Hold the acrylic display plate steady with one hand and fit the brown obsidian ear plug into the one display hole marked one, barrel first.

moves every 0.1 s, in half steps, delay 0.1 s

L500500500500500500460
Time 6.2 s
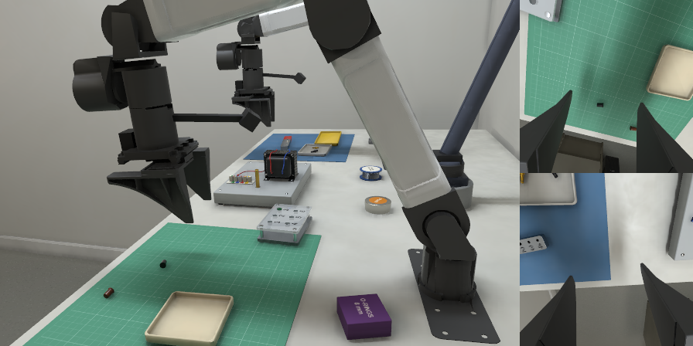C517 R504551525501600498478499402075 L474554382501600501479501402075

L495500497498496500460
L487502495493488504460
L473504490487478507477
L460508484482466512500
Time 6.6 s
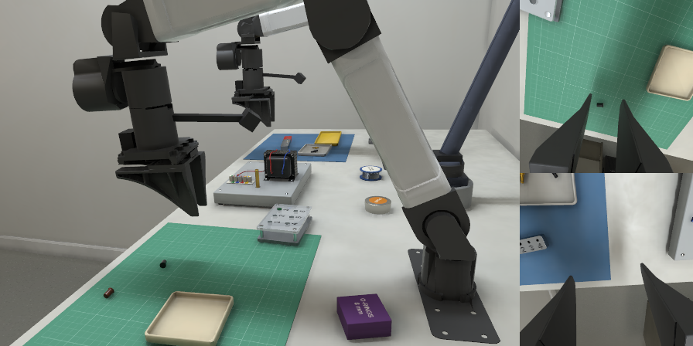C517 R504551525501600498478499402075 L473554381501600500481500402028

L444510478477456515500
L433514474473450518500
L428518469472446521500
L427518467473444524500
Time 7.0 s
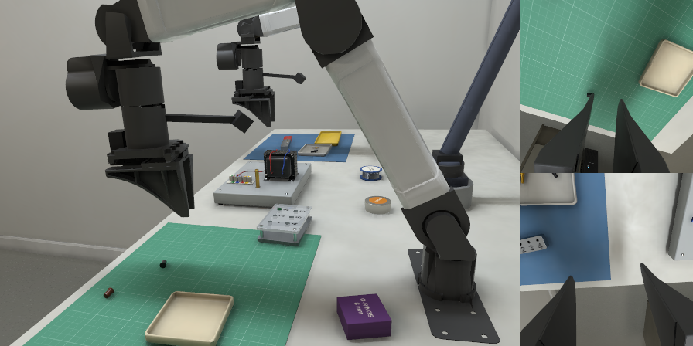C517 R504551525501600498478499402075 L468554380496600492496492400028

L429516464473442526500
L431516464473442528500
L429518464474442530500
L429524466474442530500
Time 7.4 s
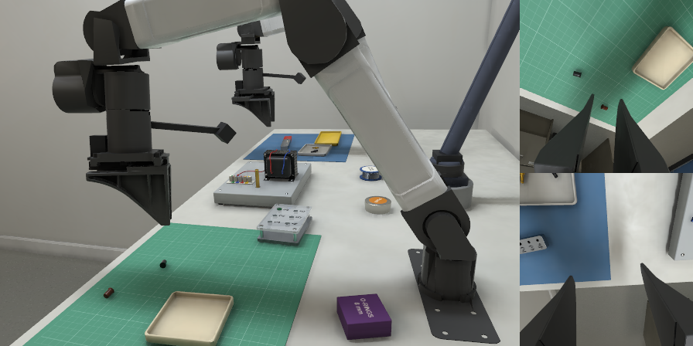C517 R504551525501600498478499402075 L461556377490598480519482403028

L432530468476444532500
L434534469474444532500
L436534471477444536500
L439532473478444538500
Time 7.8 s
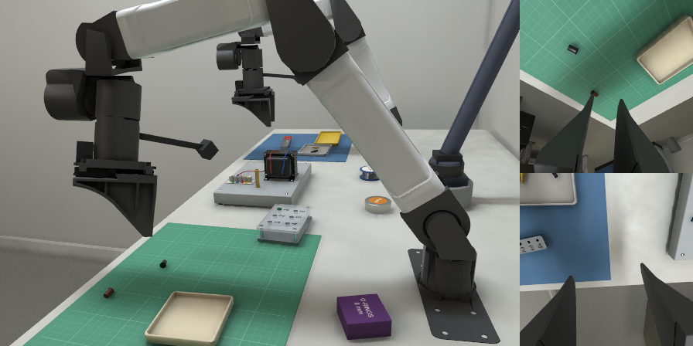C517 R504551525501600498478499402075 L455559374486594468542477412028

L441526476478446542500
L446522479481448543500
L453520480481450543500
L459520482483452545500
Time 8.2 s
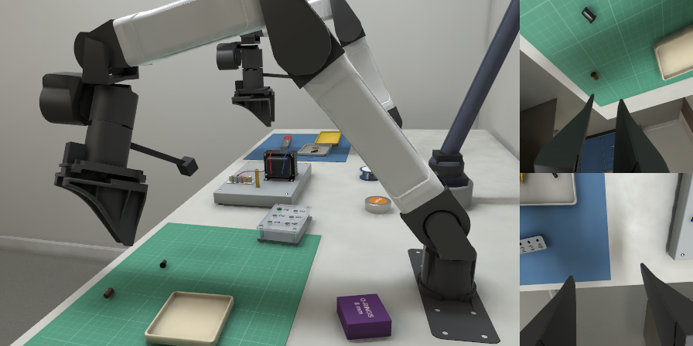C517 R504551525501600498478499402075 L448560371478588457564480426028

L462518484486454546500
L465516489486454548500
L470512492486458550500
L472506496489460552500
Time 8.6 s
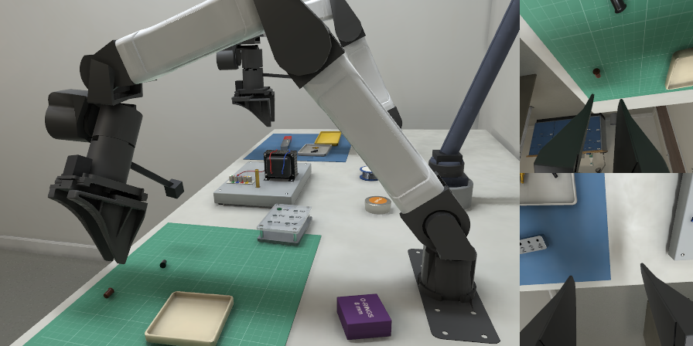C517 R504551525501600498478499402075 L445565369475581447579485441028

L475500497490466547500
L477490499493470543500
L477478499494478538500
hold
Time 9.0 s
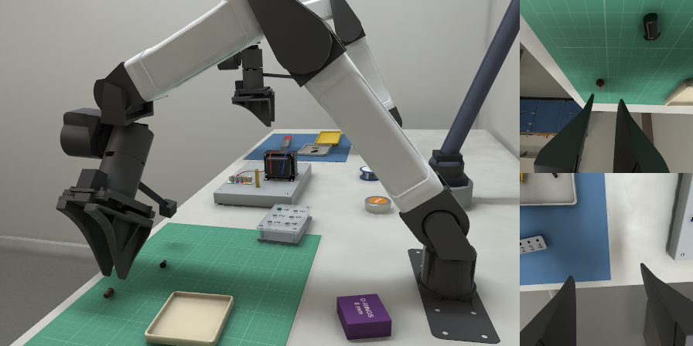C517 R504551525501600498478499402075 L443570368472575439589496454028

L485472499
hold
hold
hold
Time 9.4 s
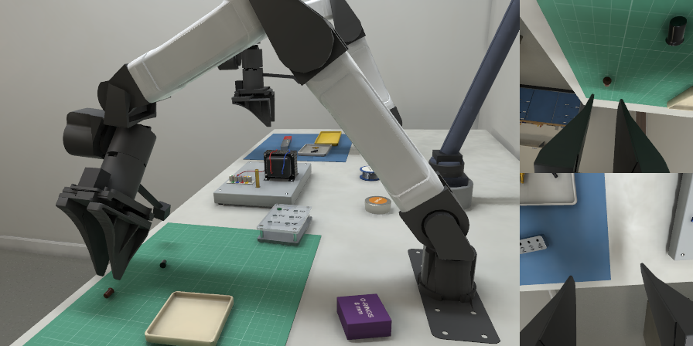C517 R504551525501600498478499402075 L442569368470573438590500457028

L496478501
L498486500499498506500
L500496498499500504500
L501512496500500498500
L505528493501502494500
L504542491502502491500
L505556493
L505560495
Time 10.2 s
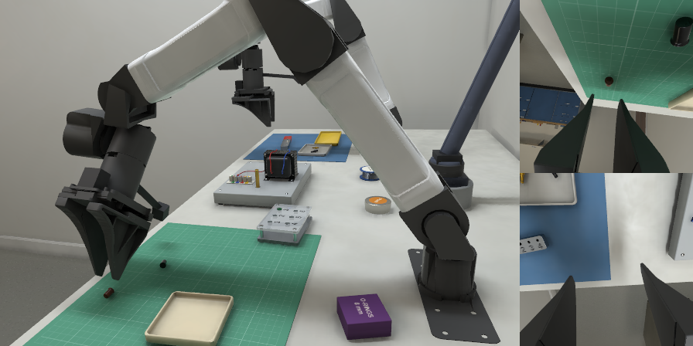C517 R504551525501600498478499402075 L442570368470572438590500457028

L507560494503502493500
L507552494
hold
hold
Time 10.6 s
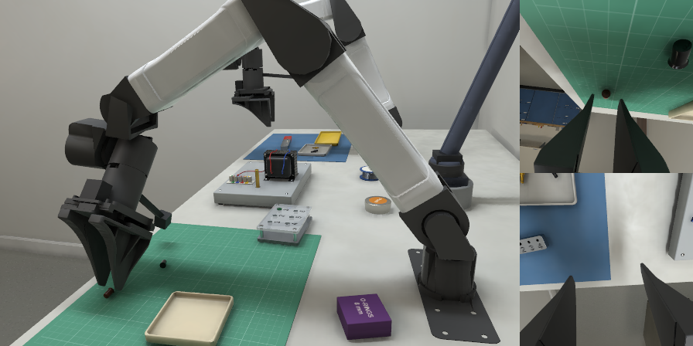C517 R504551525501600498478499402075 L442575367471573438590499457028

hold
hold
hold
L505528497
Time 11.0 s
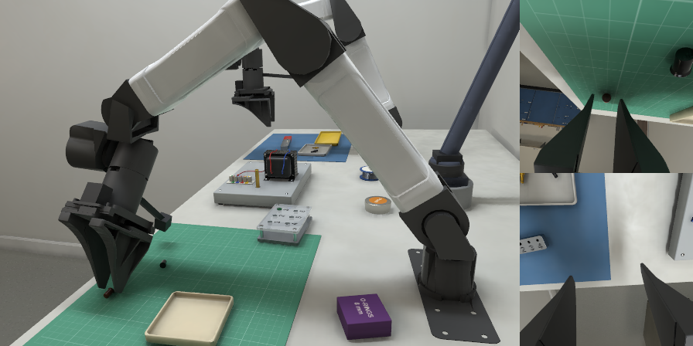C517 R504551525501600498478499402075 L442575367470573438590500456028

L507530496501502494500
L507532494
hold
hold
L505528497
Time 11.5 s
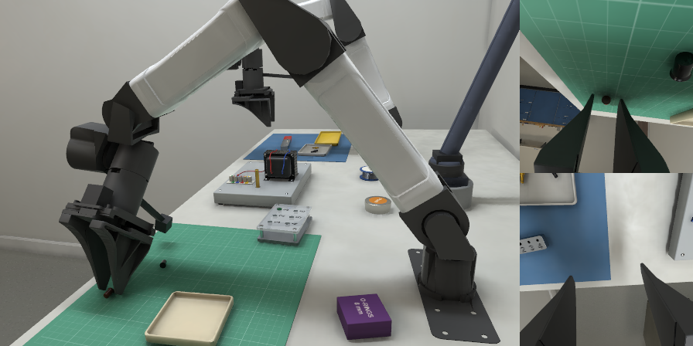C517 R504551525501600498478499402075 L442576367470573439590500456028

hold
hold
hold
L507528496501500496472
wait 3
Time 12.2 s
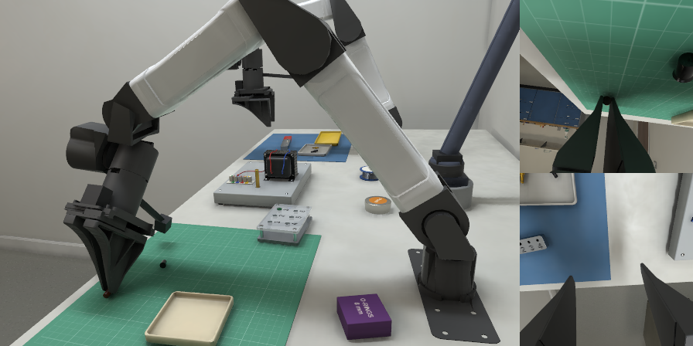C517 R504551525501600498478499402075 L441576368469573439590501456009

hold
hold
R501496477499498504460 L512504497503502493500
R504490452495498507460 L513478501505504493500
R507484412493496514460 L519438510512512487500
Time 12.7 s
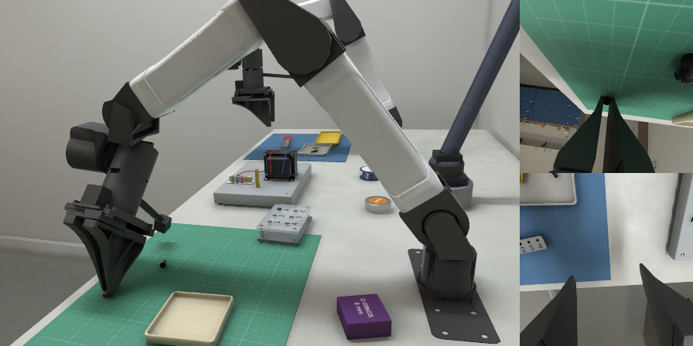C517 R504551525501600498478499402062 L441576368469573439590501456008

R511476373488496519460 L529398520522520479500
R509470346485494524500 L545374535530528471500
R507470335483496524500 L553360548537532471500
R502476334482500522500 L578374557538536467500
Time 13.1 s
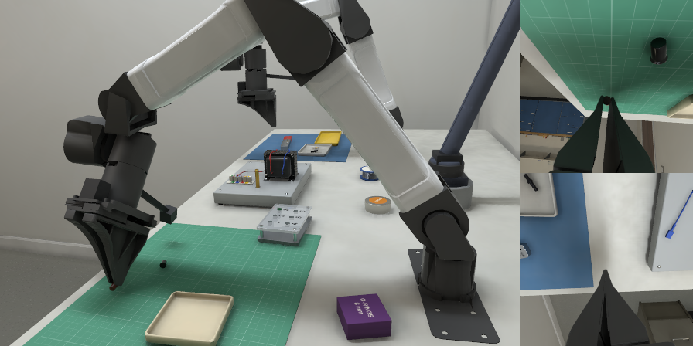C517 R507550510497600495484495401000 L444569370472579446586496450008

R500486334481502516500 L606406563536536459500
R496492335482502512500 L627440566536538451500
R495496335482504510500 L638458568536536449500
R496498335481504508500 L639462574539536453500
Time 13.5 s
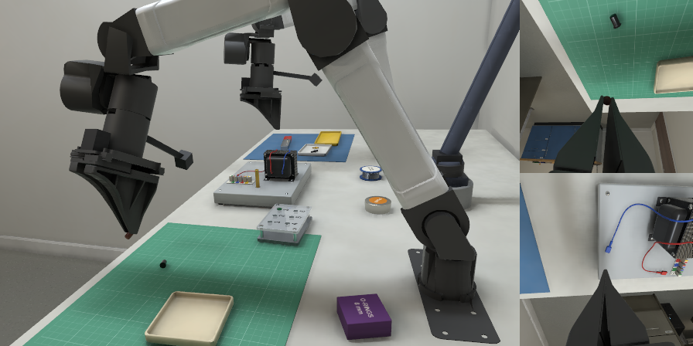C517 R508549487492599488490488401000 L454556377477590462578493438008

R496502333481502506500 L642464579542536456500
R496504333479502507500 L645472583544536460500
R494508331479502505500 L642484588547536461500
R497512329479500505500 L634498589548536465500
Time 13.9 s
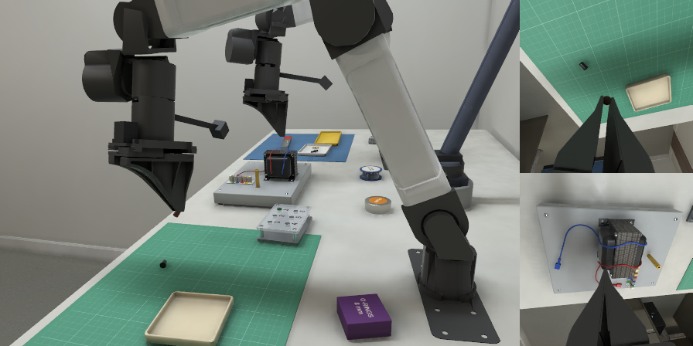C517 R509548468490598483493482402000 L468553385489597477568491427008

R501516328476500503500 L625510591550534466500
R503522325476498501500 L617522587550534466500
R505534329473496500500 L604532582550530468500
R507548347472492496500 L588534573549528473500
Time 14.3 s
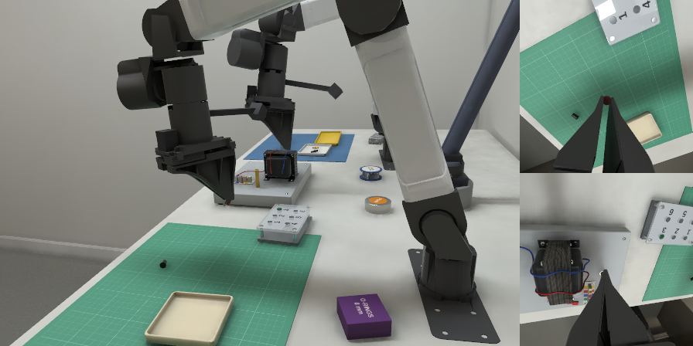C517 R511550446489596475497474403000 L486555395505600496556494417008

R509562371474490493500 L569532563549524479500
R505560403476492491500 L548522553544520488500
R501554428478494493500 L530510545538516496500
R499540451482498494500 L516502533
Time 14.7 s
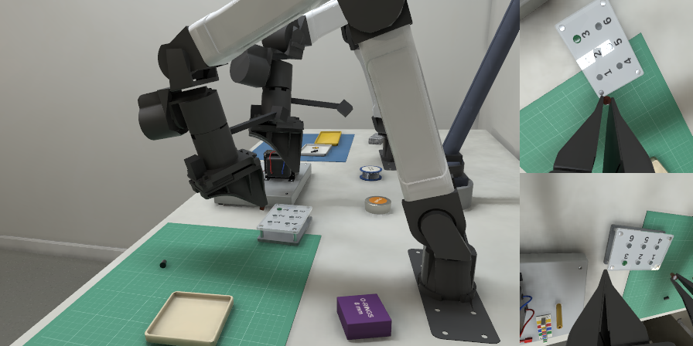C517 R513557429493594466501466406000 L498561402521597512547500412008

L506494525522510505500
hold
L503490514511506506500
hold
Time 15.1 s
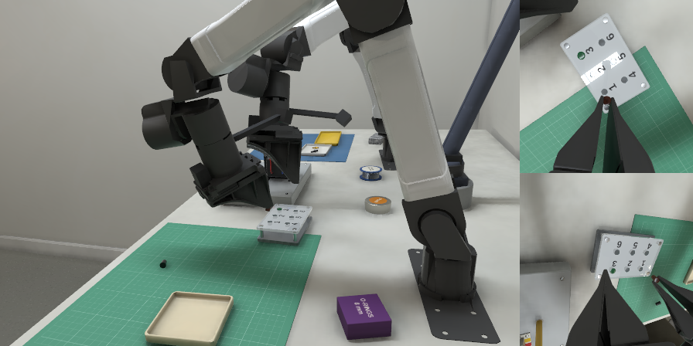C517 R513560424494591460502460409000 L499563405523595520544508410008

hold
R496538493498504490500 L504498509507504503500
R486554493497510488500 L506504509506506501500
R483568489497512488500 L508514508505508497500
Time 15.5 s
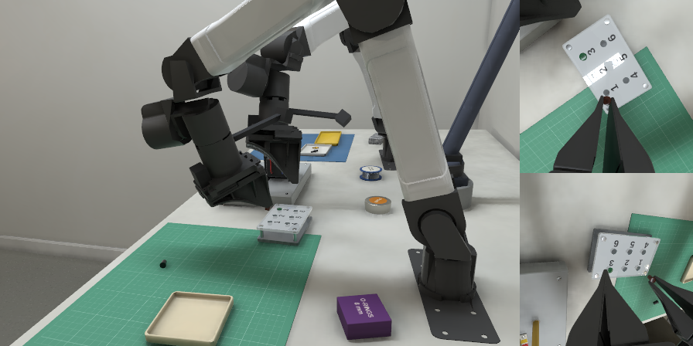C517 R512560423494591458502458409000 L499563405523595521543509410008

R485574489497512486500 L510524506505510495500
R490568490 L510530508507514494500
R492554490494510491500 L510534508507516492500
R494542489494508491500 L510536510507516492500
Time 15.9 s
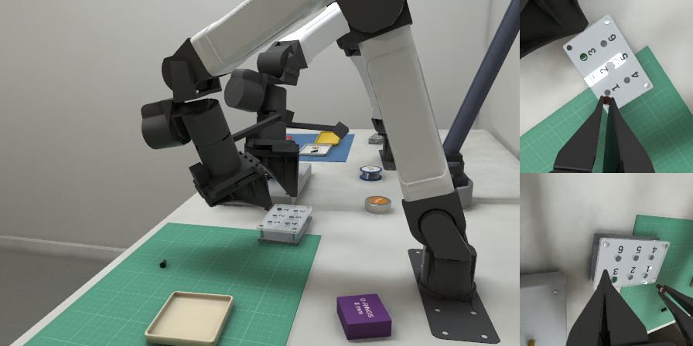C517 R511567422496591458498458409000 L499564406523595521541510409008

R496536491 L510530510507516494500
R496536493494506493500 L510524508507514496500
R499536494496506493500 L510520508507512496500
R500534498
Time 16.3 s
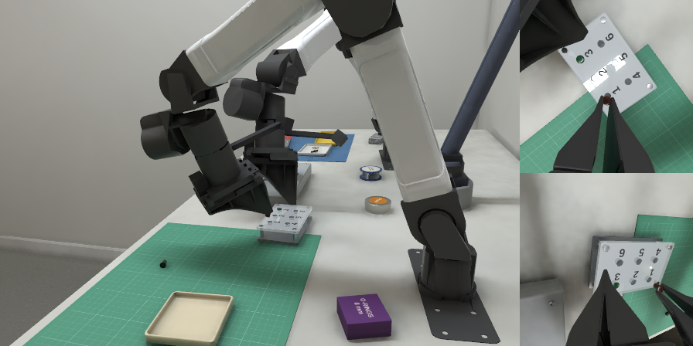C517 R510570421496590456496456410000 L499566406526594522536511407008

L510516506505508495500
hold
hold
hold
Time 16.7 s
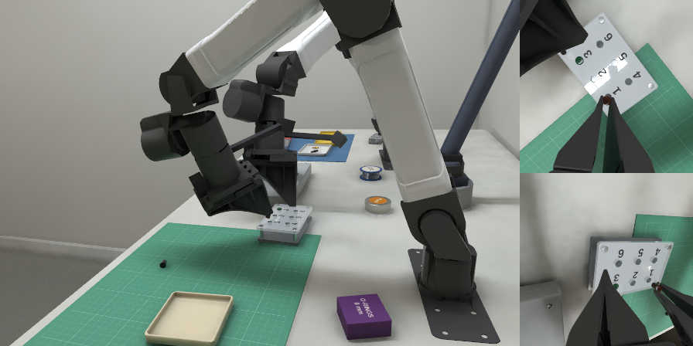C517 R510570420496589455495455411000 L499567406526594522534512407008

R503534503503504493500
R504538507505504493500 L507514505
R507546513506504490500 L504518501503500495500
R510554518510504490500 L503524497503498495500
R513564524514504489500 L507526503501496496500
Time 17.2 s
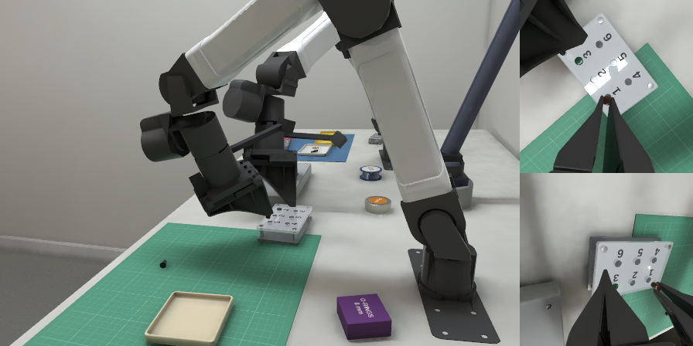C517 R510570420496589455495455411000 L500567406526594522534513407008

R516570527518504488500 L512524510
R517572529520504487500 L511512514502498500500
L508500517505496503500
hold
